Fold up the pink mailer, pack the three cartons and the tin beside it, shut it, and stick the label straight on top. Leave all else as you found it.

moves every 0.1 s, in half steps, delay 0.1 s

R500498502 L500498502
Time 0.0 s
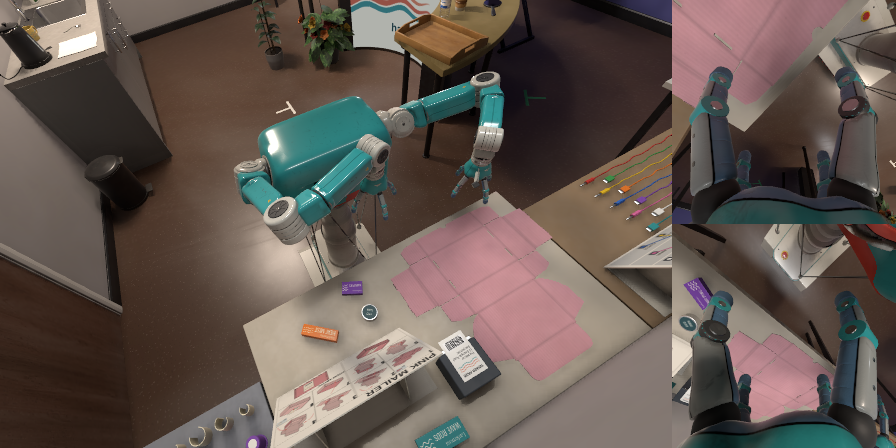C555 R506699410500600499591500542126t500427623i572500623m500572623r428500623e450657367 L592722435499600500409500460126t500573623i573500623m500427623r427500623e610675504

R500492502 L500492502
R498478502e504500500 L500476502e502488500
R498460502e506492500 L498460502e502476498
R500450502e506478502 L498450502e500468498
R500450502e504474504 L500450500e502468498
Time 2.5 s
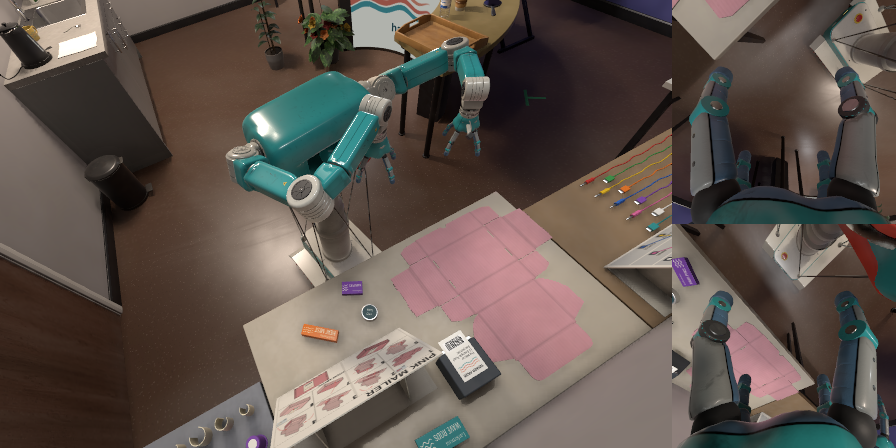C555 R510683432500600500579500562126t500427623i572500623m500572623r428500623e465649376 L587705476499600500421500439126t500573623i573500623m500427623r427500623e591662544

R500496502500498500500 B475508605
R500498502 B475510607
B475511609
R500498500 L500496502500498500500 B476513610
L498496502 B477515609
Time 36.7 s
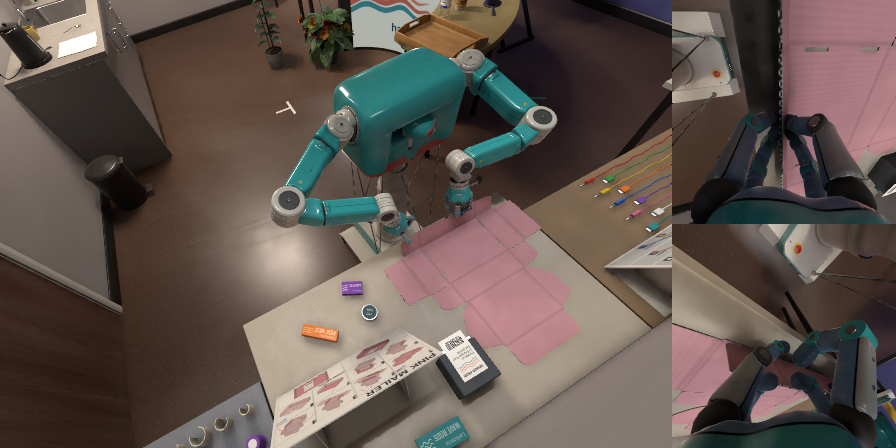C555 R530743405531594516583466543006t500500623i519500591m500519591r482500589e445670388 L582742422510597478594484471001t500506622i508500622m500492622r493500623e642685464

R512490443
R526486450
R537484461e535496484
R546486471
R555488482
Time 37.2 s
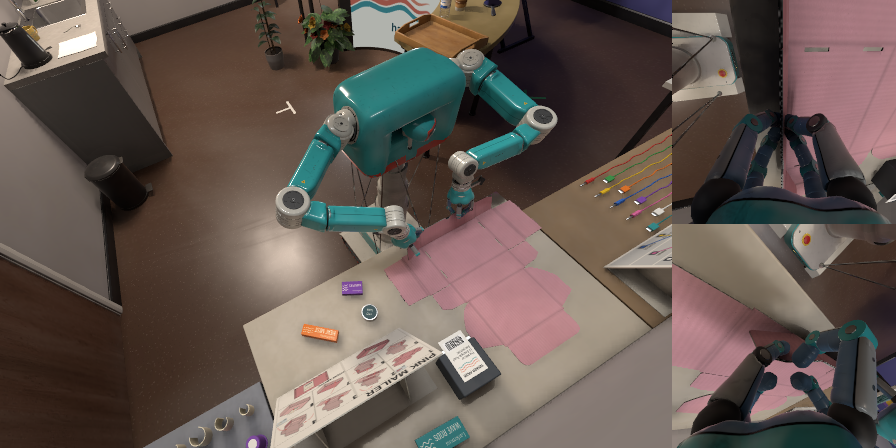C555 R535740392530594516583466543006t500500623i519500591m500519591r480500591e450669386 L583742421509598481595485471001t500506622i508500622m500492622r493500623e642685464

R559490494
R555494510 Lt500480485i469500473m499529476
R550496524
R544500533
R535502541
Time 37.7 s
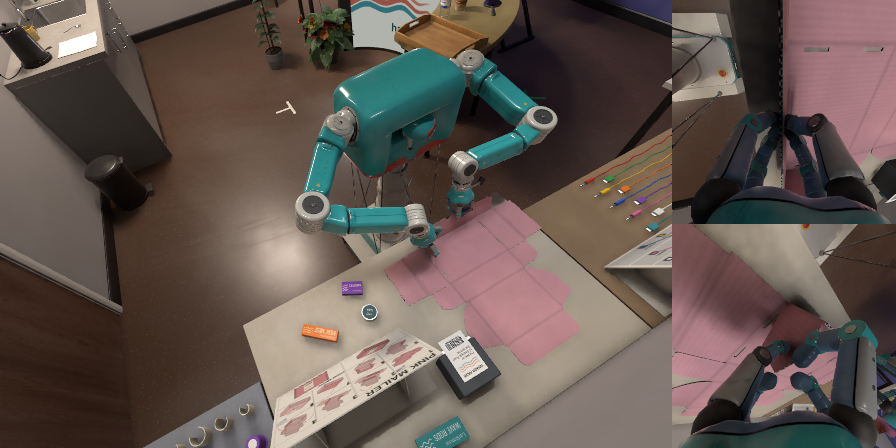C555 R550738392530594516584466543007t500499624i519500591m500519591r480500591e463671381 L583742421509598481595485471001t500506622i508500622m500492622r493500623e642685464

R523504546 Lm499529476r533501471
R513506543t500502499 Lm499529476
R506504532 Li469501473m499529476
R500502522 Li469501473m499529476r533501470
R499500510 Lt499480485i469501473m498529476r533501470
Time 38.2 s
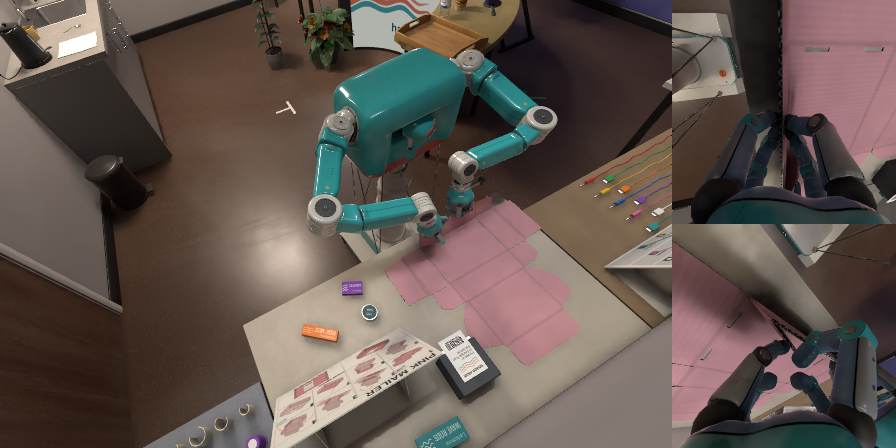C555 R556740402531594516584466543006t500500623i519500591m500519591r480500591e470674380 L582742421509598481595485471001t500506622i508500622m500492622r493500623e642685464

R498498498 Lt499480485i469501473m498529476r533501470
R488492465 Lt499480485i469501473m498529476r533501470
R475488436 Lt499480485i469501473m498529476r533501470
R454490437e451480509 Lt499480485i469501473m498529476r533501470
R441494452t500499500 Lt499480485i469501473m498529476r533501470
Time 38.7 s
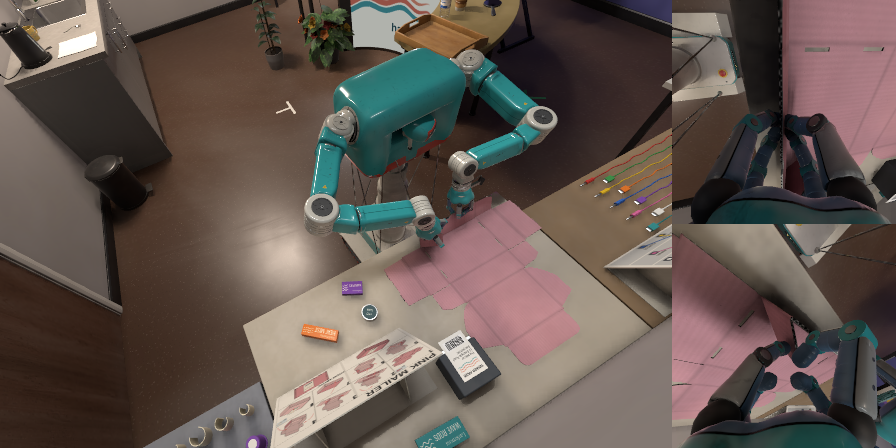C555 R553739396530594516584466543005t500501623i519500591m500519591r480500591e467673381 L582742421509598481595485471001t500506622i508500622m500492622r493500623e642685464

R440498474 Lt499480485i469501473m498529476r533501470
R448502492 Lt499480485i469501473m498529476r533501470
R470500500 Lt499480485i469501473m498529476r534501470
Lt499480485i469501473m498529476r534501470
Lt499480485i469501473m498529476r534501470
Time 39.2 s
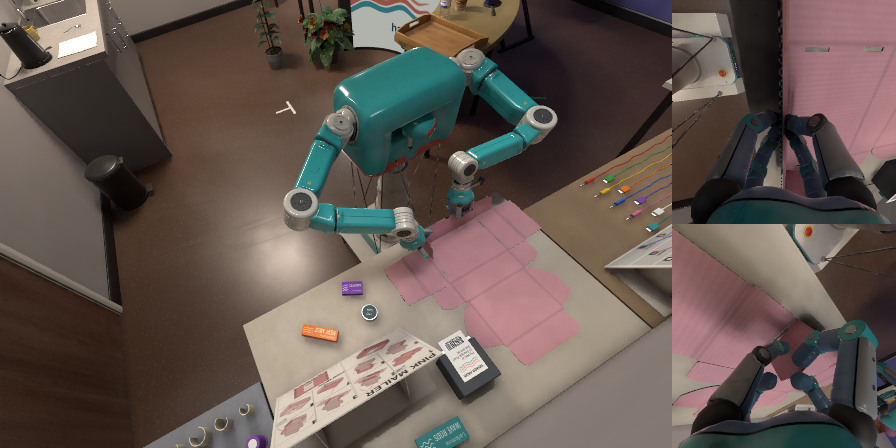C555 R540739389531594516583466543006t500500623i519500591m500519591r480500591e454670384 L582742421509598481595485471001t500506622i508500622m500492622r493500623e642685464

Lt499480485i469501473m498529476r534501470
Lt499480485i469501473m498529476r534501470
R501496490498500502500 Lt499480485i469501473m498529476r534501469
R502486440493500510500 Lt499480485i469501473m498529476r534501469
R508478386491500519500 L502502500504500500500t499480485i469501473m498529476r534501469
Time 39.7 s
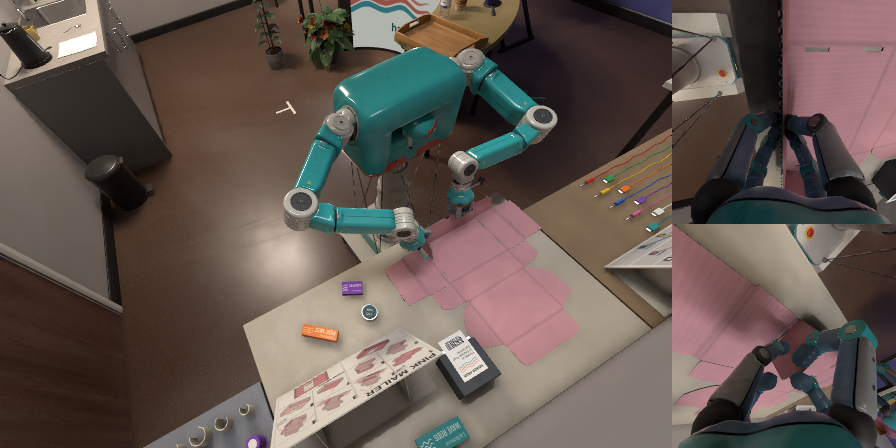C555 R540739387529595515584468543006t500500623i519500591m500519591r480500591e454669384 L582742421509598481595485471001t500506622i508500622m500492622r493500623e642685464

R512484366488500525500 L502488498506500502500t499480485i469501473m498529476r534501469
R511498368488500525500e577500483 L502472496508500503500t499480485i469501473m498529476r534501469
R517518377489500519500e587512486 L502452494512500505500t499480485i469501473m497529476r534501469
R524536389491500513500e593526493 L505440492516500507500t499480485i469501473m497529476r534501469
R522554423 L505440492515500509500t499480485i469501473m497529476r534501469
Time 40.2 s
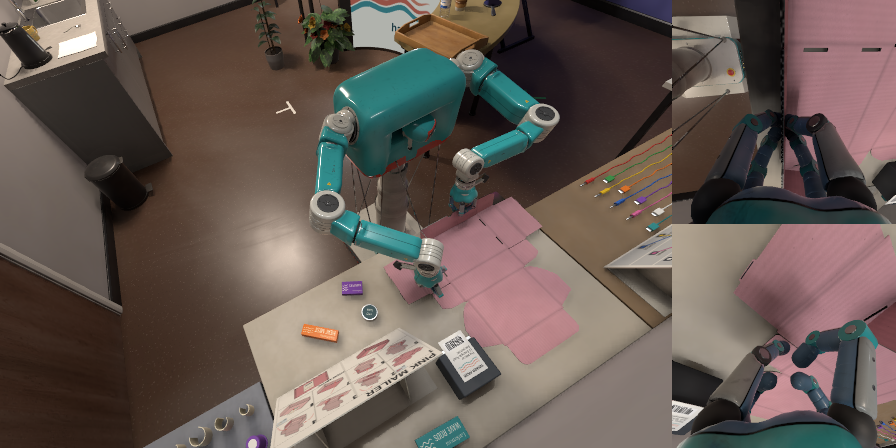C555 R544739352510599506588489546006t500500623i519500591m500519591r480500591e472669380 L583735420506599488595491470001t500506622i508500622m500492622r493500623e642682463

R517564457 L504448494514500507500t499480485i469501473m497529476r534501469
R511556483 L500464496510502505500t499480485i469501473m497529476r534501469
R510538499 L498480498t499480485i469501473m497529476r534501469
R517518509498500502500 Lt499480485i469501473m497529476r534501469
R525504516 L500496502t499480485i469501473m497529476r534501469
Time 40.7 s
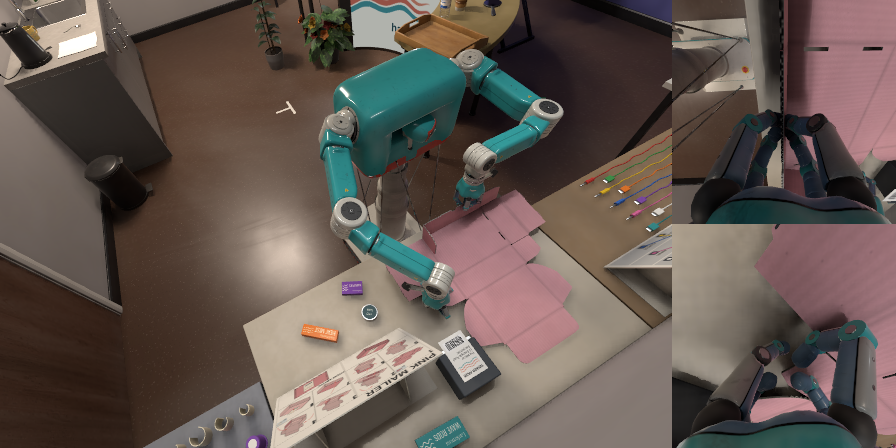C555 R548753344508600505588491546006t500500623i519500591m500519591r480500591e486679381 L584726419501600497595498469001t500506622i508500622m500492622r493500623e642677462

R531496518 Lt499480485i469501474m497529476r534501469
R527498518 L500500502t499480485i469501473m497529476r534501468
R515498509 L496520506494500498500t499480485i469501473m497529476r534501468
L493542510488500495500t499480485i469501473m497529476r534501468
Rt500501500 L493552512484500493500t499480485i469501473m497529476r534501468
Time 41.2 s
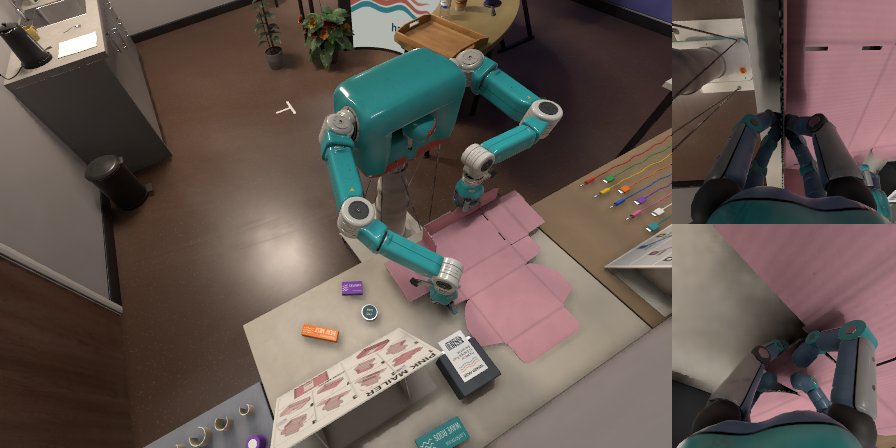C555 R554753346507600504589492546007t500499623i519500591m500519591r480500591e491680381 L584729419503600494595495469001t500506622i508500622m500492622r493500623e642678463

R502496504 L495552512484500493500t499480485i469501473m497529476r534501468
R506492506t500502500 L495548510486500493500t499480485i469501473m497528476r534501468
R510486507 L495540508488500493500t499480485i469501473m497528476r534501468
R513472509 L496522504t499480486i469501474m497528477r534501469
R517460511 L498506502t499480486i469501474m497528477r534501469
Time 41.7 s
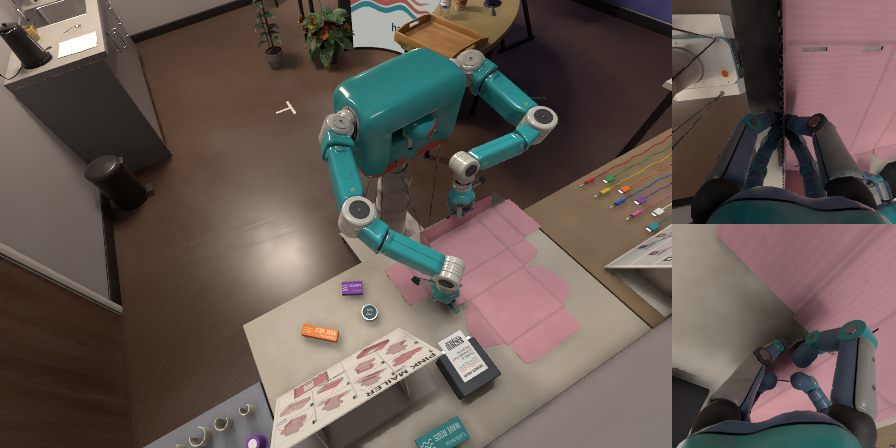C555 R556752347507600504589492546007t500499624i519500591m500519591r480500591e492679381 L583742421509598482595486471001t500506622i508500622m500492622r493500622e642685464

R525458514e514474499 Lt500479484i468500473m500530475r533500472
R531462516t500502499
R539468521
R544476523500500496500
R544488523505500486500
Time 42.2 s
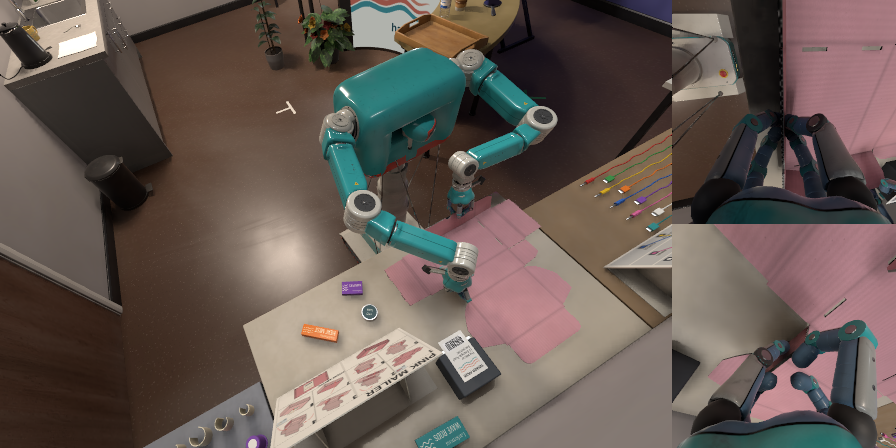C555 R564742352508600504588491546006t500499624i519500591m500519591r480500591e496674382 L583742421509598481595485471001t500506622i508500622m500492622r493500623e642685464

R543498521512500477500t500501498
R541510521516500471500
R537520521516500471500t500502498
R531526516509500481500
R525528514
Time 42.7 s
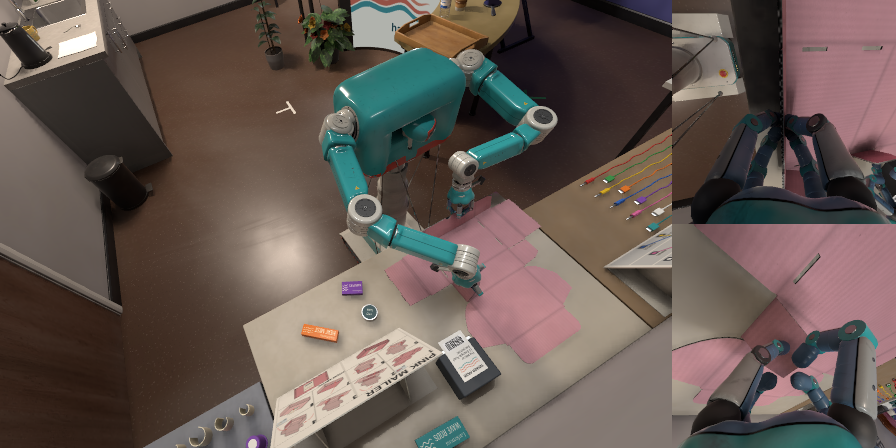C555 R575745358529595515584468543006t500500623i519500591m500519591r480500591e497680383 L583742421509598481595485471001t500506622i508500622m500492622r493500623e642685464

R521528512
R514528507
R506516504
hold
Rt500500501
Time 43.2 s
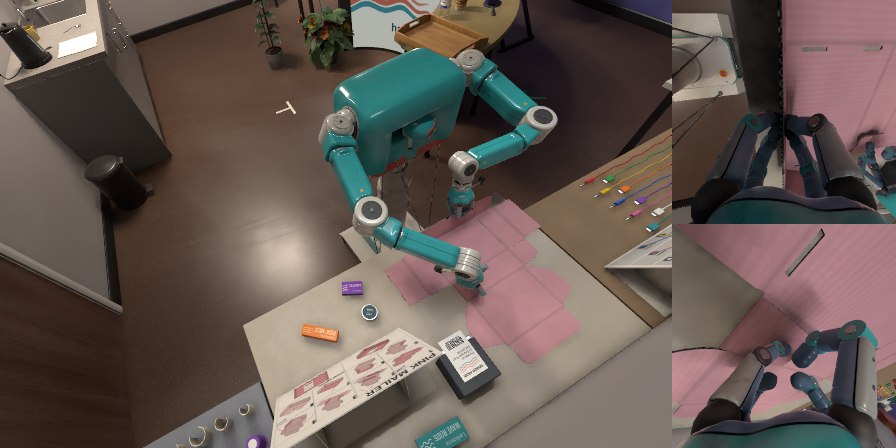C555 R580751360530594516583466543004t500502622i519500591m500519591r480500591e501685385 L583742421509598481595486471001t500506622i508500622m500492622r493500623e642685464

R496494498t500499501
R484474493e485480491
R471452486t500498501
R456452477t500498501
R448466474500500502500
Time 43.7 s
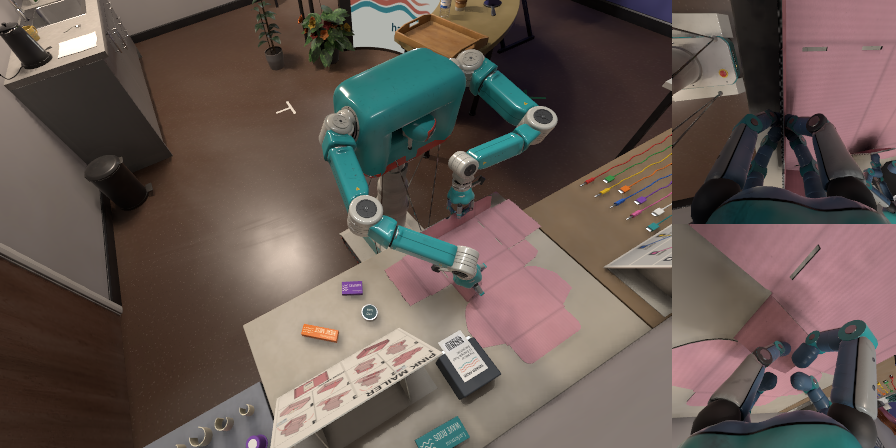C555 R575745358530594515584466543005t500501623i519500591m500519591r480500591e498681383 L583742421509598481595486471001t500506622i508500622m500492622r493500623e642685464

R448480474493500516500
R447488478484500531500
R435482485484500533500
R424476495488500523500e459462491
R446482498495500512500
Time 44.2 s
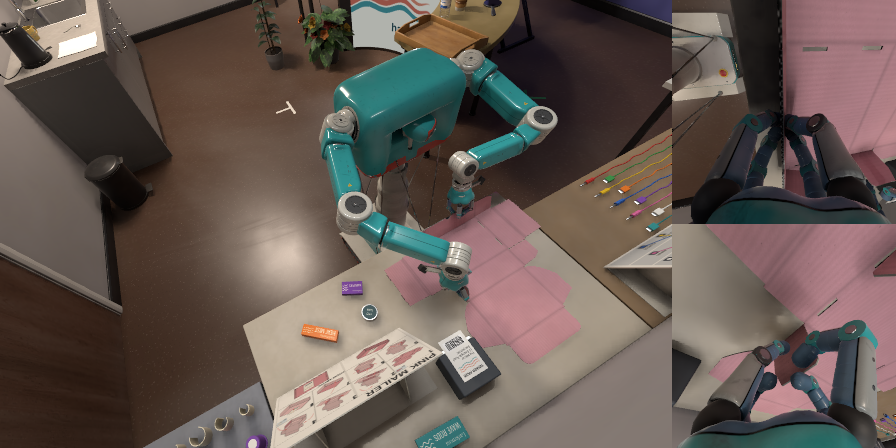C555 R559739352511599506588488546006t500500623i519500591m500519591r480500591e490674381 L583742421509598481595486471001t500506622i508500622m500492622r493500623e642685464

R482492501
R500498502500500502500
hold
hold
R442496502505498492500
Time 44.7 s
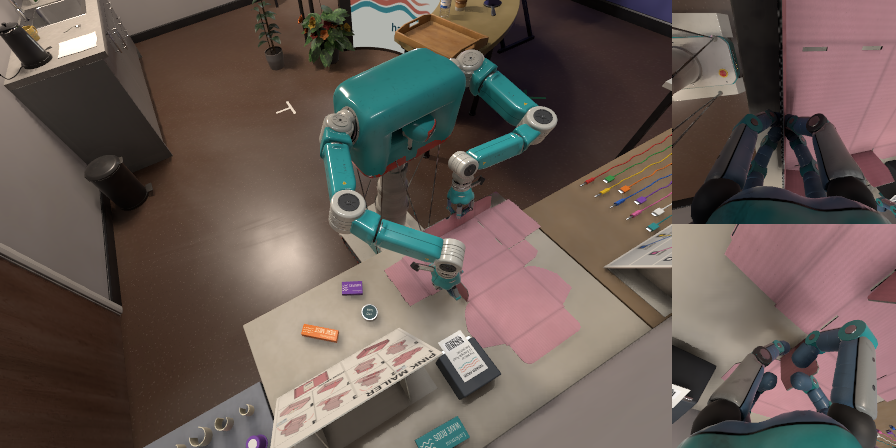C555 R554738352508600504589491546006t500500623i519500591m500519591r480500591e486670380 L583742421509598481595486471001t500506622i508500622m500492622r493500623e642685464

R383496506509496483500
R355506510512498479500 L500494500504502500500
R360518516509500481500e355498534 L502480498506502502500
R384538522507500488500e389498536 L504464496510500505500
R412556528e432506527 L504456496512500505500
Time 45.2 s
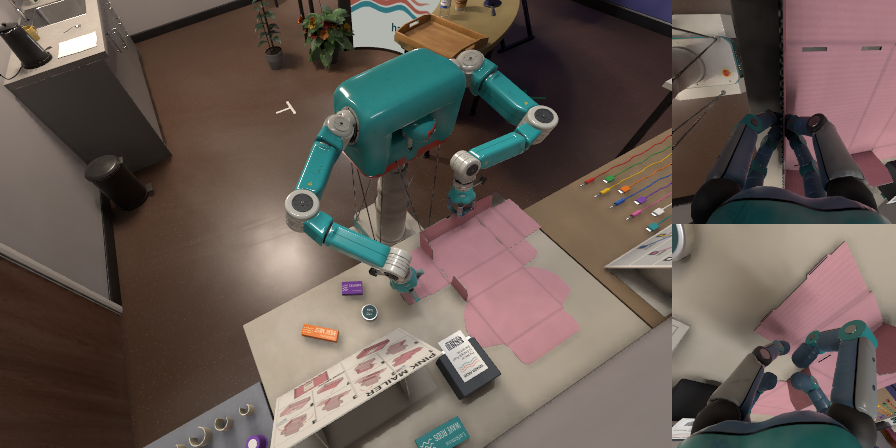C555 R524741354522597511586475546006t500500623i519500591m500519591r480500591e455670384 L583739421508598484595488470001t500506622i508500622m500492622r493500623e642684464

R452560523 L502464496510500505500
R485550515500500500500 L502478496
R511528515
R525506516 L500494500
R533498518
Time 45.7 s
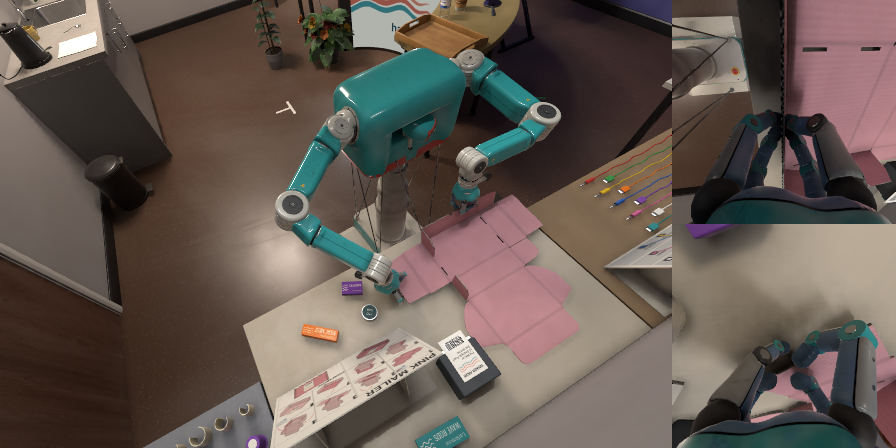C555 R517753360523597512585474546006t500500623i519500591m500519591r480500591e447674387 L583734420505599490595492470001t500506622i508500622m500492622r493500623e642681463

R533498518 L500498502
R521496512 L498512506496500498500i469500473m500530474r533500470
R510494507500500498500 L495528508492500495500
R506494504505500490500 L493534508490500495500
R506488504509500483500t500502499 L495532508490500495500
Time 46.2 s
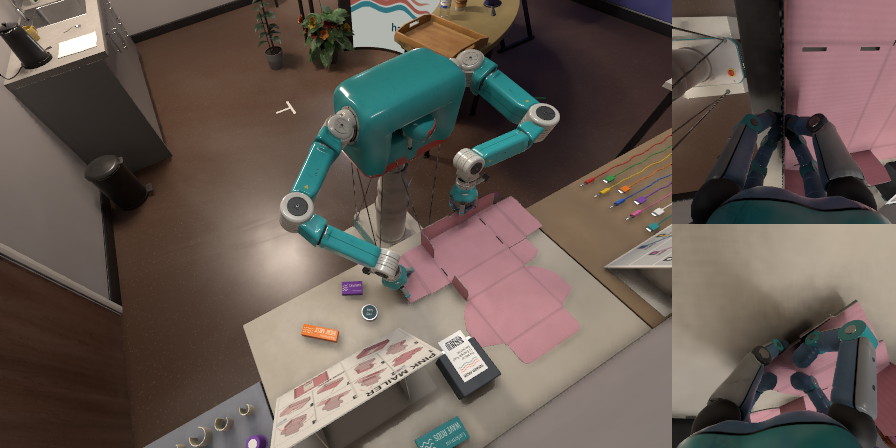C555 R523753363524596513585473546008t500498624i519500591m500519591r480500591e450675386 L583738421507599486595489470001t500506622i508500622m500492622r493500623e642682464

R508460507512500475500 L496524506
R514430507514500471500 L498516504
R525416514509500481500t500502499 L500506502498500500500
R539414521t500502499e504466496 L500506502
R556416530e523462488
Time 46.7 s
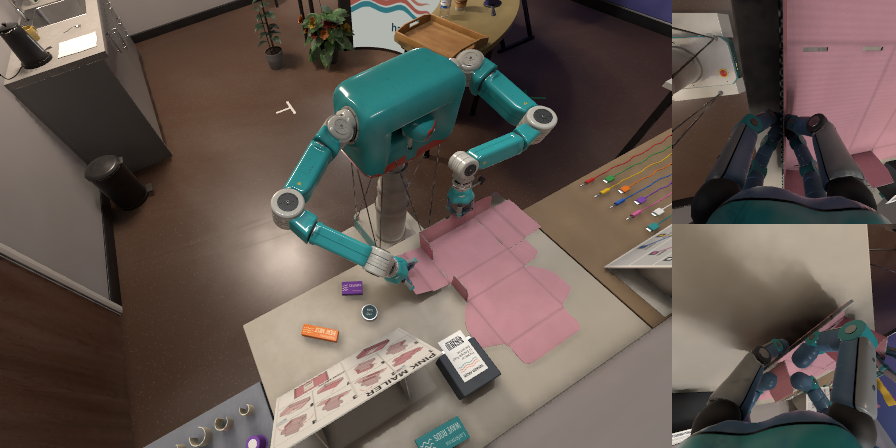C555 R528738365542588522578453542009t500497625i519500591m500519591r480500591e445673388 L583742421509598481595486471001t500506622i508500622m500492622r493500623e642685464

R568424537t500506497 Le498498498
R575440541r501500499
R579458544t500509496
R571476539i500500501
R560488534t500513494
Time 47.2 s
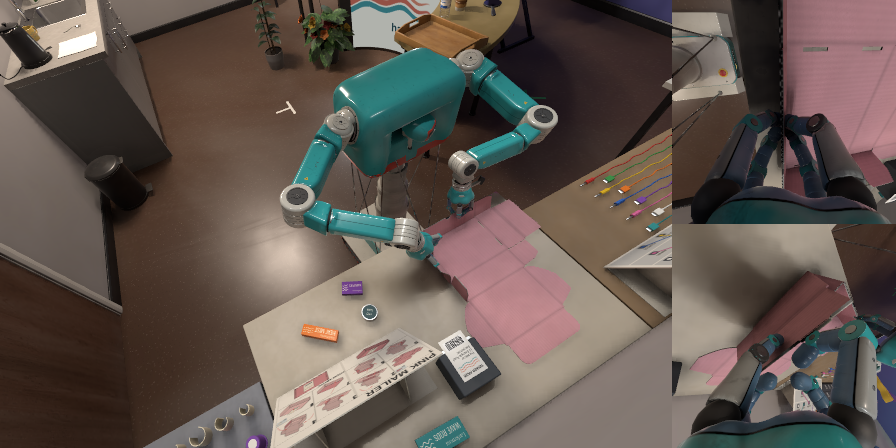C555 R546722375541589521578454542016t500490628i519500590m500519591r481500591e454665384 L583742421509598481595486471001t500506622i508500622m500492622r493500623e642684464

R536496523t500515493
R508504507t500515492
R461510479t500507495r500500501
R425518459t500504497
R411528452
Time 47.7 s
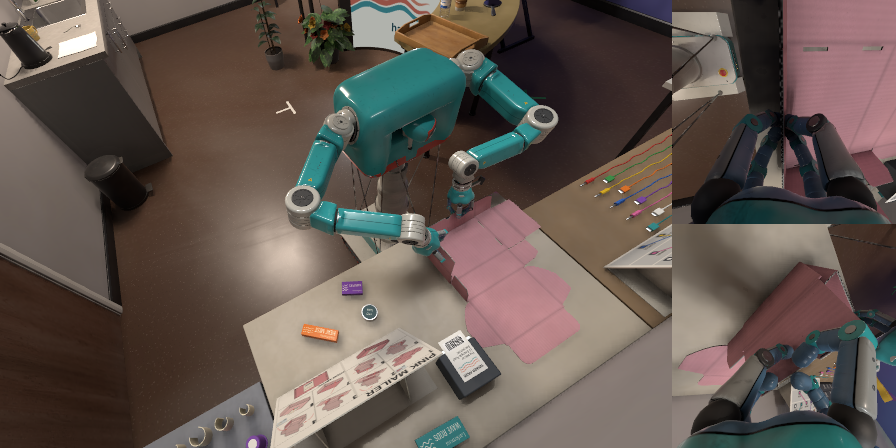C555 R546722376541588522578453542000t500506620i520500591m500519591r481500591e457666383 L583742421509598481595486471001t500506622i508500622m500492622r493500623e642684464

R415532456e446502522
R425526461498500504500t500495503
R434514465495500508500t500494504
R446498472495500512500
R459484479493500514500t500497502
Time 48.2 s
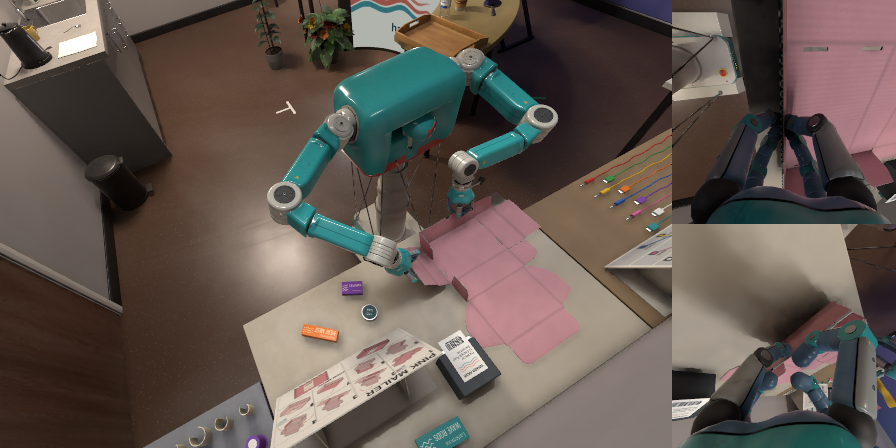C555 R526729365538590520579457543004t500502622i520500591m500519591r481500591e444667388 L583742421509598481595486471001t500506622i508500622m500492622r493500623e642684464

R477486488495500510500
hold
hold
hold
hold
R493482512493500512500 L500502500t500484489i475500481m500524482r527500479
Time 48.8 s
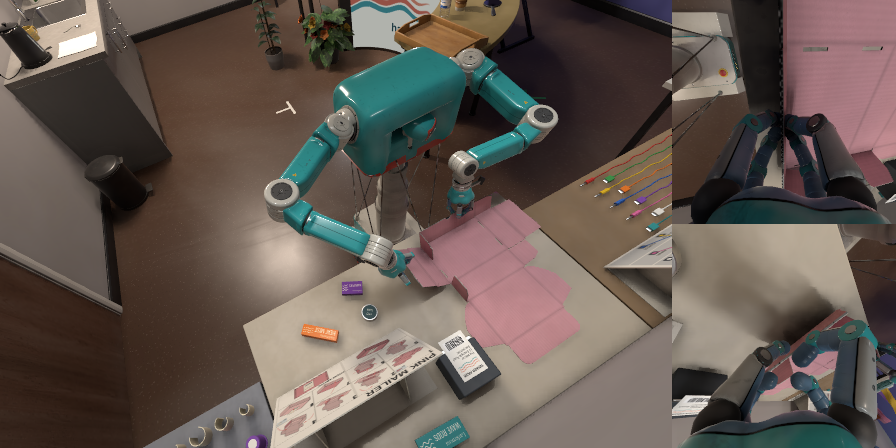C555 R522727362533593518582462544006t500500623i520500591m500519591r481500591e443664389 L583742421509598481595486471001t500506622i508500622m500492622r493500623e642684464

R486466527486498523500 L500500502t500494497i490500495m500509495r510500494
R490464553482484527500 Lt500501500i501500500m500499500r499500500
R500474580480468527500 L500500502t500502500i502500500m500498500r498500500
R513484601478454528500e529478488 L500494502t500503500i503500500m500497500r497500500
R526494614480442527500e554484478 L500480504t500504500i504500500m500496500r496500500
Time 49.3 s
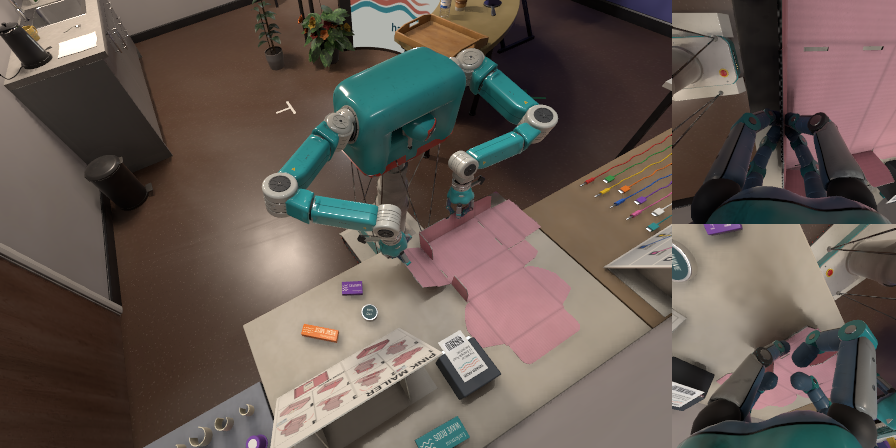C555 R520721376511599506578487561006t500500623i519500591m500519591r481500591e443658389 L582742422509598481595486471006t500509622i510500623m500490622r491500623e642684464

R550498618487432517500e577504467 L497450510t500513500i513500500m500487500r485500500
R562500609496434506500e588510468 L498428522500494500500t500514500i513500499m500486500r485500499
R541500567500458500500e557506482 L522446560505466508500t500509501i509500500m500490501r490500500
R514500525e519508493 L549478594509440517500m500497501
R502498504502498500500e500506498 L556502586508442525500i501500501
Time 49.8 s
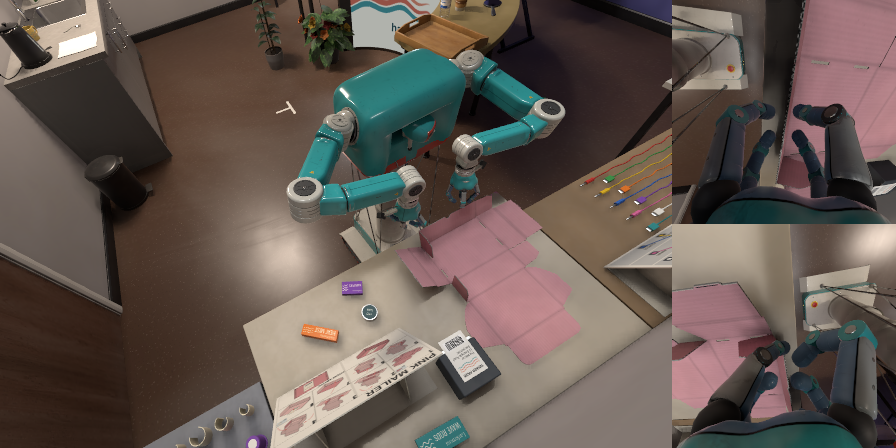C555 R530721400500600499540501592006t500500623i519500591m500519591r481500591e461658383 L586730431507599485599491487033t500523623i522500622m500477623r477500623e646680465

L545514565508456531500
L542522555510464533500
L540524551508464533500
L539532545502458534500
L535536537498454534500
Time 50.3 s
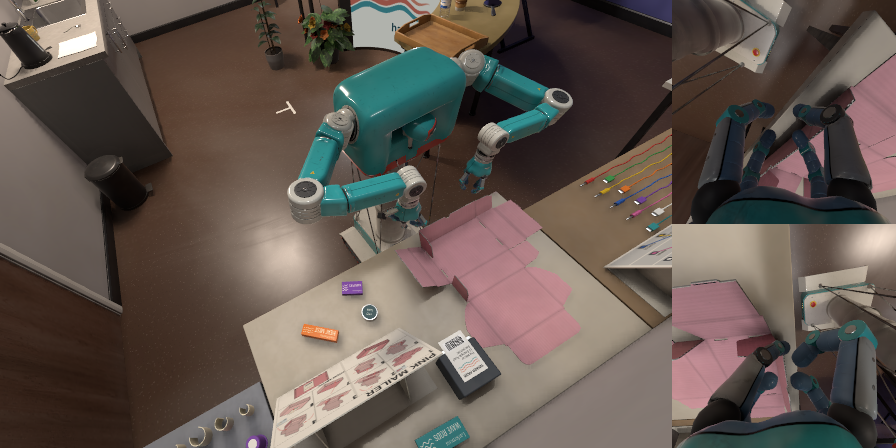C555 R530721400500600500540500592006t500500623i519500591m500519591r481500591e461658382 L597735448483598491594519529031t500522623i523500623m500477623r477500623e665688490

L523524522498470522500
L508508507499490508500
R498498500
hold
Rt500499500
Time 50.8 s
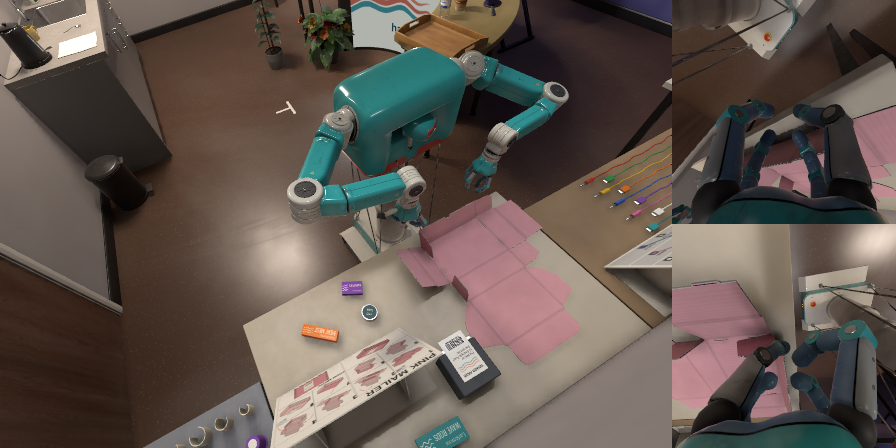C555 R530721400500600500540500592006t500500623i519500591m500519591r481500591e461658383 L601740451473595485584531545031t500522623i523500623m500478623r477500623e671694506

Rt500489504i503500509m500503509r497500509
Rt500467508i517500526m500517526r483500526
Rt500444504i539500532m500540532r460500532
Rt500440496i548500522m500548522r452500522
Ri535500508m500535508r464500508
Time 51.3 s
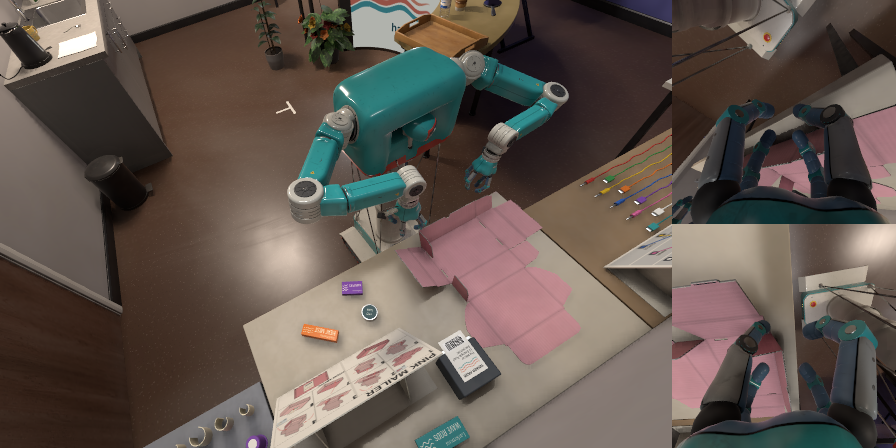C555 R530721400500600500540500592071t500459631i543500621m500543621r457500621e461658383 L601740451473595486584531545031t500522623i523500623m500478623r477500623e671694506

Rt500478493i520500499m500521499r479500499
hold
hold
R542508527490486495500t500504500i496500500m500495500r504500500
R586518554480476493500t500514500i488500500m500488500r512500500
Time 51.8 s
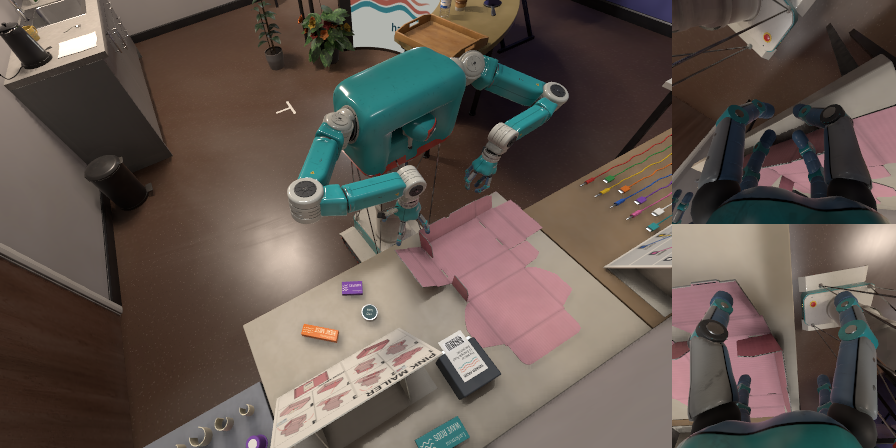C555 R531721400501600499539501592126t500427623i572500623m500573623r427500623e461658383 L601740451473595486584531545031t500522623i523500623m500478623r477500623e671694506

R602524559477482490500t500514500m500488500r512500500
R594530553473494486500t500510499i490500499m500489499r511500499
R567536547473500484500t500506500i490500500m500489500r511500500e606524508
R543538541477500486500i489500500m500488500r512500500e581526512
R520524526486500493500t500504500i489500500m500488500r512500500 L500496502
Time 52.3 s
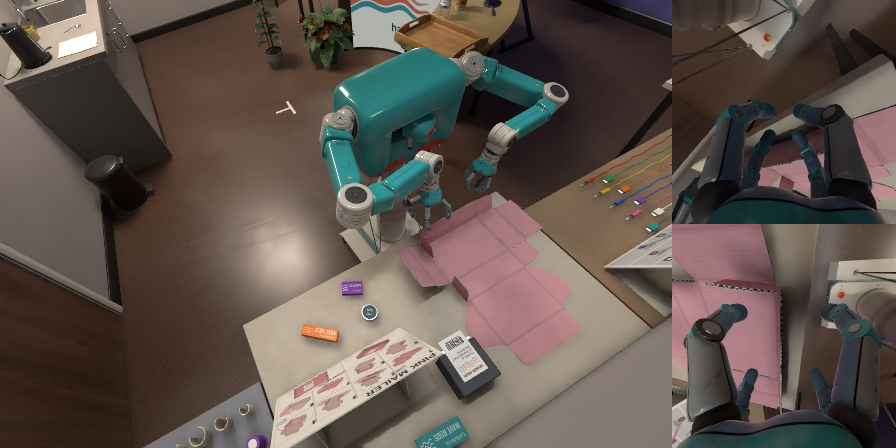C555 R555730414512596477530519593098t500444623i555500623m500555623r445500623e491665381 L601740451473595486584531545031t500522623i523500623m500478623r477500623e671694506

Rt500505500i489500500m500488500r512500500
R498498502t500507500i489500500m500488500r512500500
Rt500508500i488500500m500488500r512500500
Rt500509500i488500500m500489500r511500500
Rt500509500i495500500m500495500r505500500
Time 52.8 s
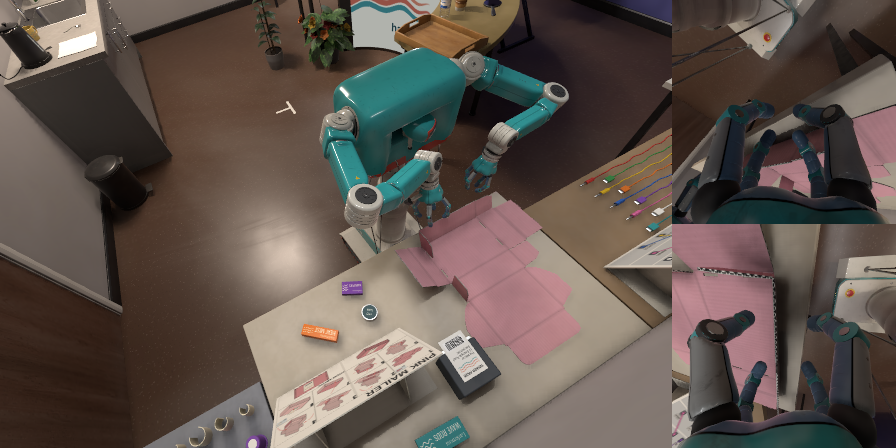C555 R556732416514595473531522593072t500453623i539500624m500538623r462500623e497668382 L601740451473595485584531545031t500522623i523500623m500478623r477500623e671694506

Rt500511500i494500500m500496500r505500500
Rt500509500i498500500m500499500r501500500 Lt500497500i499500501m500500501r501500501
Rt500503499i491500498m500492498r508500498 Lt500486500i495500502m500503502r502500504
Rt500502499 Lt500469496i498500506m500503506r504500506
Rm500494499r506500499 Lt500459488i496500506m500504506r505500506
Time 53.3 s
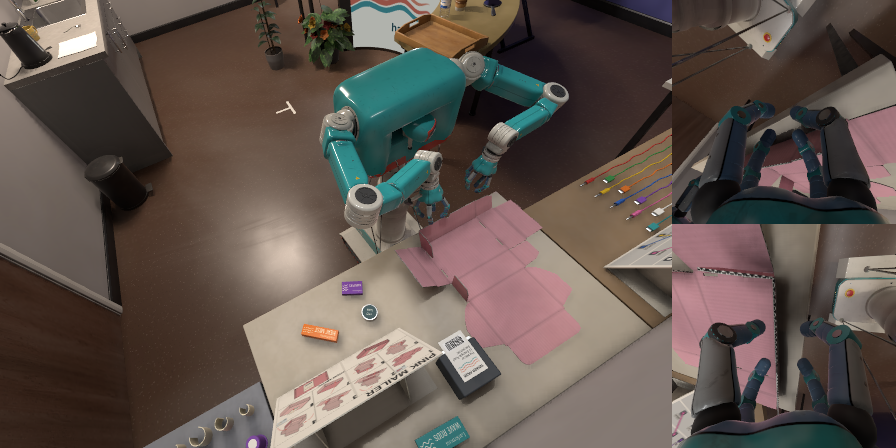C555 R556732416514595473531522593053t500464623i530500623m500530623r470500623e497668382 L601740451473595486584531545023t500515624i522500625m500478625r477500626e671694506

Lt500468487i496500504m500504504r501500504
Rt500501500 Lr504500501
Rt500501500 Lt500494495m500502500r504500500
Rt500502500 Lt500496497m500505499r505500499
Lt500501500i492500492m500509492r506500492
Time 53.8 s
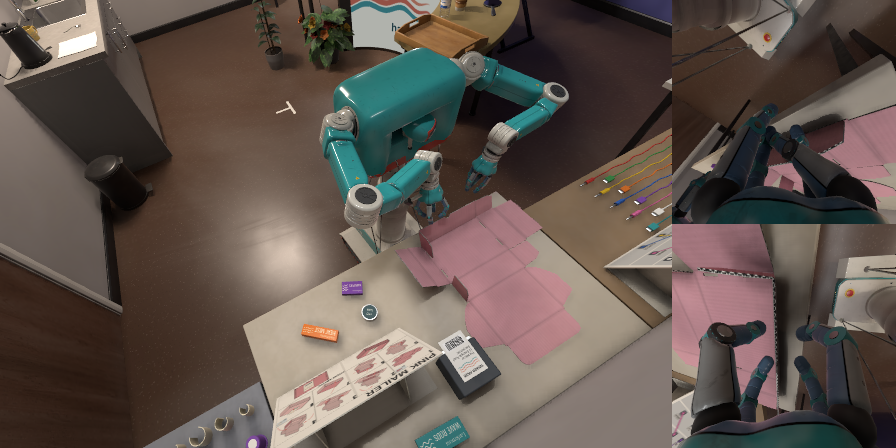C555 R556732416514595473531522593047t500466623i526500622m500526622r474500622e497668382 L601740451473595486584531545000t500482615i518500630m500477631r481500631e671694506

Lt500508504i497500479m500511478r504500478
Lt500515507i500500466m500504465r500500466
Lt500516508i509500469m500502467r492500469
Lm500503475
Lt500506502m500499488
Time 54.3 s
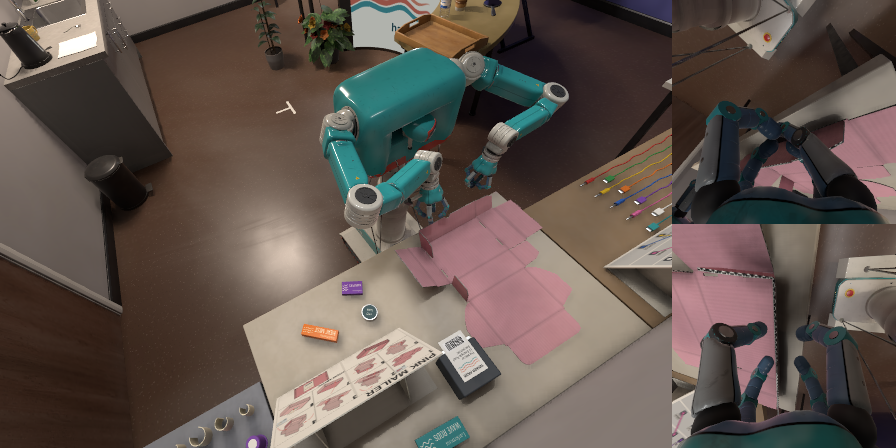C555 R556732416514595473531522593046t500467623i526500622m500526622r474500622e497668382 L601740451473595486584531545000t500495621i515500596m500483599r485500596e671694506

Lt500504501m500497495
Ri497500500m500497500r503500500 Lt500502501i502500499m500499497r498500499
R504506498t500508498i486500496m500485496r514500496 Li501500499
R510518495498502500500t500503500i499500501m500499501r501500501
R513526491t500503501i499500502m500498502r501500502
